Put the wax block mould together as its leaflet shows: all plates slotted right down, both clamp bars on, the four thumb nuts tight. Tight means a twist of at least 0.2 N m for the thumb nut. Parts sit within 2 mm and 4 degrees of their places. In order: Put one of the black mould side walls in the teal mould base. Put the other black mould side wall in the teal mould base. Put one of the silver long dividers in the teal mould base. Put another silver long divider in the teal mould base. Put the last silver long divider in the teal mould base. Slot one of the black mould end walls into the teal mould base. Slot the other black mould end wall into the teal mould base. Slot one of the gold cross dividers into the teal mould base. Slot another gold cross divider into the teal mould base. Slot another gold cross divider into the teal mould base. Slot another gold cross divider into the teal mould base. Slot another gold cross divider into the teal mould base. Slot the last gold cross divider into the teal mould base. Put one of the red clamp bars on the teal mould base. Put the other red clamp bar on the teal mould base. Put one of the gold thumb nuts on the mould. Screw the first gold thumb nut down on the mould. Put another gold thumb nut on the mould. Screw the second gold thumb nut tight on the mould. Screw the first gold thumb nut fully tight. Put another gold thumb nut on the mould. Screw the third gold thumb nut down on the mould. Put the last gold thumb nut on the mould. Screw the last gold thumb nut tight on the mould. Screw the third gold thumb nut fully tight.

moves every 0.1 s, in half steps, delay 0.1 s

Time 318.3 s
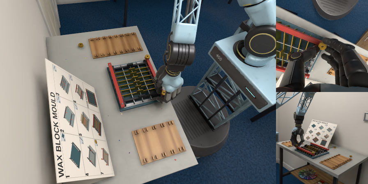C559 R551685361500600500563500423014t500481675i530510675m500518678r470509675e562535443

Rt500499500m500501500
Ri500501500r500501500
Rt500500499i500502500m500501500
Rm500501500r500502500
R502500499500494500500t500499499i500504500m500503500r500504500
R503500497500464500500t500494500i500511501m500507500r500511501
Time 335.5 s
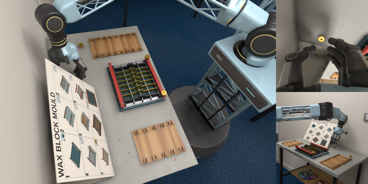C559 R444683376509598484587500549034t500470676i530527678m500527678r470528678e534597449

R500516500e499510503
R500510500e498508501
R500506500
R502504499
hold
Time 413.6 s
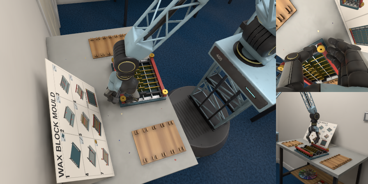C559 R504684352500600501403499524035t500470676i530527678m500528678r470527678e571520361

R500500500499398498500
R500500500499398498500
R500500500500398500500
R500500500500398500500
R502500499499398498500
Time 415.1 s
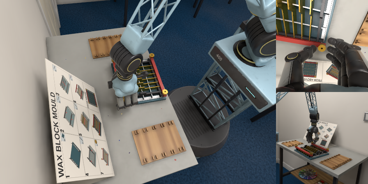C559 R504684352499600500537501407034t500470676i530527678m500528678r470527678e562522390

R501502502m500495500
Rt500505500i500496500m500495500r500496500
Rt500505500i500496500m500496500r500496500
Rt500501500i500501500m500499500r500501500
Rt500506498i500498500m500497499r500499500
Rt500510496i500496499m500494498r500496499
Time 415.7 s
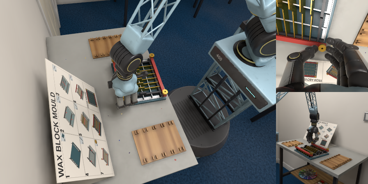C559 R504684352499600501537501407024t500476676i530522678m500523679r470522678e562522391

R500500500500508500500t500512495i500495498m500493497r500495498
R500500500500542500500t500512496i500494498m500491497r500494498
R499500498500580500500
R501500497500600500500
R501500497500604500500t500510497i500499500r500499500
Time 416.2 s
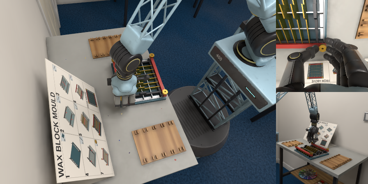C559 R504684353500600501508501400021t500479675i530516676m500522678r470516676e563521387

R499500496500606500500t500509497
R499500496500606500500i500501501r500501501
R499500496501604502500t500508497m500492498
R498500494501604502500m500493498
R496500495501604502500i500501500m500494498
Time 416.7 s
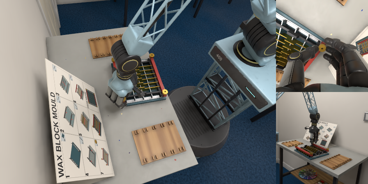C559 R504684353500600500422500437020t500478675i530516677m500521678r470516676e566520374

R494500496500604500500t500508498m500495499r500501500
R494500496501604502500
R494500496501604502500
R495500498501604502500
R495500498501604502500t500509497
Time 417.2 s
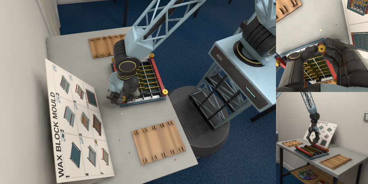C559 R504684353500600500404500528021t500476676i530517677m500520678r470517677e570520361

R495500498501604502500m500496499
R496500499501604502500i500501500
R499502504500606500500i500500501m500494498
R504502507500606500500
R513502508501606497500t500506498i500499500
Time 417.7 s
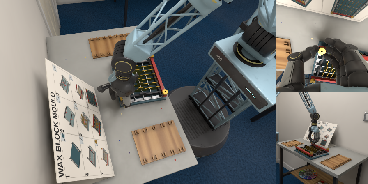C559 R502684351499600500467500594019t500479675i530517677m500522678r470517677e574523348

R516502505501600497500t500498501i500502500m500499500r500502501
R510502503501562497500t500497502i500502501m500502501
R508502499499524498500t500497502r500502501
R506502500500504500500
R504502499
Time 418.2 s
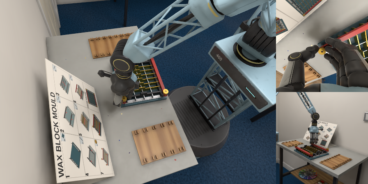C559 R503684353500600500533500594019t500478676i530519678m500520678r470519678e577526339

Rt500498500i500502500m500502501r500502500
Rt500495500i500506500m500506501r500505501
Rt500493500i500508500m500510501r500508501
Rt500495499m500510500r500506500
R502502499500492500500m500509501
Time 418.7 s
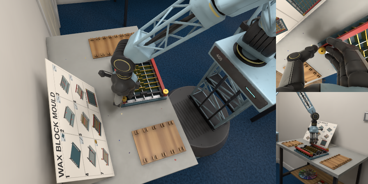C559 R503684353499600500533500594027t500473677i530524678m500523678r470524678e577526338

R502502499500458500500m500507501
R501500502499420498500r500501500
R499500503499400498500
R498500501500396500500
R500500500498396501500m500501501
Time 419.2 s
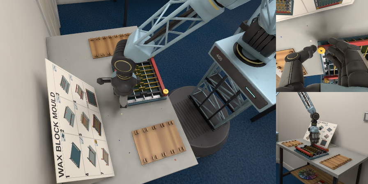C559 R504684353500600501484499599037t500470676i530527678m500531678r470527678e575524345

R498500501497396499500
R498500501499398498500m500498500
R500500500500398500500m500496499
R500500500498398501500
R499500503497398499500
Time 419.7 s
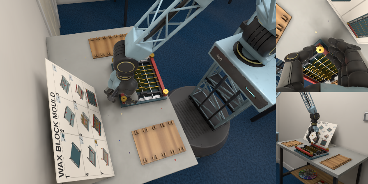C559 R504684352500600501410499543038t500469676i530527678m500530679r470527678e571521358

R498500501499398498500
R500500500500396500500t500502500m500499500
R500500500500396500500t500503500
R500500500500398500500
R500500500499398498500t500501500
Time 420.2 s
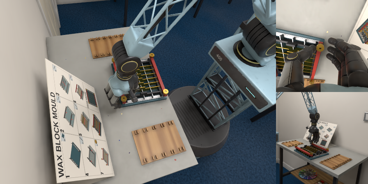C559 R504684352500600501413500450035t500470676i530527678m500528678r470527678e567520371

R500500500499398498500
R498500501499398498500
R500500500500398500500
R496498499498398501500
R487498500496404501500
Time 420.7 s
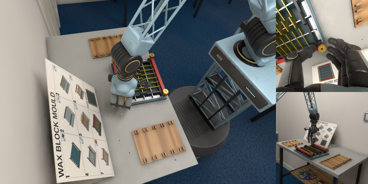C559 R505684352501600501491501400037t500468677i530527678m500528678r470527678e563521384

R480498498497438503500t500504499
R480498492499474503500t500504499
R483498489499492503500t500503499
Rt500504499
hold
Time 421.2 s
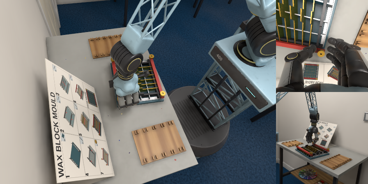C559 R506684353502600501534501406036t500469676i530527678m500528678r470527678e561522391

R480500492i500497500m500498500r500498500
R463500485t500506500i500494500m500495500r500495500
R447500482
R452500483t500505500i500495500m500495500r500495500
Rt500499500i500499499m500499500r500499500
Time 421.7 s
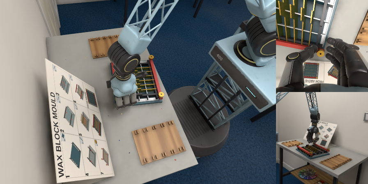C559 R502684352502600501534501406025t500475675i530523678m500524678r470524678e560524390

Rt500501500i500497499m500498500r500498500
Rt500506498i500496499m500497499r500497499
R483500493t500511496i500494498m500494498r500494498
R483500493498506505500i500495498
R489500491499544504500t500510497i500496499m500496499r500496499
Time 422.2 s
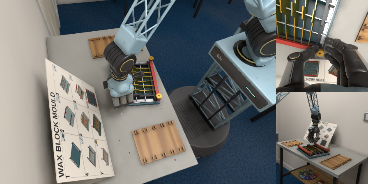C559 R500684352501600501535501406017t500479674i530517677m500519677r470519677e559524391

R496500489499582503500t500509497
R497500491499600503500t500506498i500500501m500499500r500501500
R496500493501604502500m500500501
R496500495500606500500t500504499i500502501r500502501
R497500499500606500500i500501500m500498499
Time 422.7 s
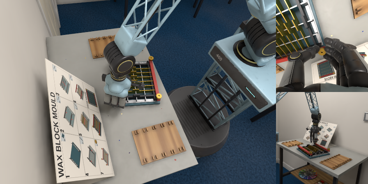C559 R498684351500600501468500405015t500480674i530515677m500518677r470517676e562523381

R498500501501606502500t500503500m500497499r500500501
R499500503501604502500t500501500m500497499
R499500504500606500500t500499501
R499500509500606500500i500501501m500497499r500501500
R501502510502606499500t500496501i500504501m500495499
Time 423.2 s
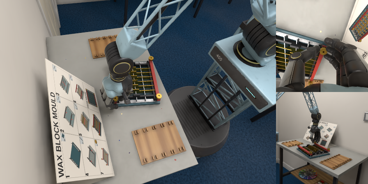C559 R498684350500600500404499472019t500482674i530515677m500524679r470518677e565522368

R504502505502606499500t500496501i500504501m500492498
R505502502502606499500t500497501m500489498
R507502502500606500500m500487498
R506500500500606500500m500485497
R506500498500604500500m500484496
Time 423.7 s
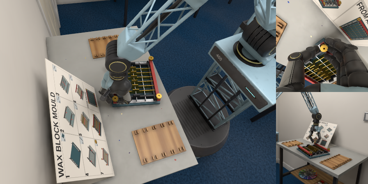C559 R497684351499600500422499563026t500479675i530519678m500527680r470519678e569524355

R512502504501606497500m500482494
R517502507501608497500m500481493
R518502504501608496500m500483494
R517502500499598498500t500502500
R508500499499560498500m500494498
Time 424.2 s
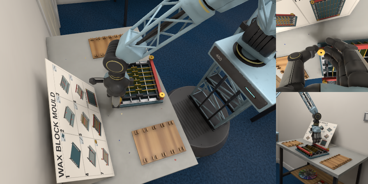C559 R497684351499600500506500600015t500477676i530519678m500515677r470519678e573527342

R507500496501522497500m500494498
Rt500503499m500495498
R506500494500502500500m500496498
Rt500503499m500496498
Rt500503499m500496499
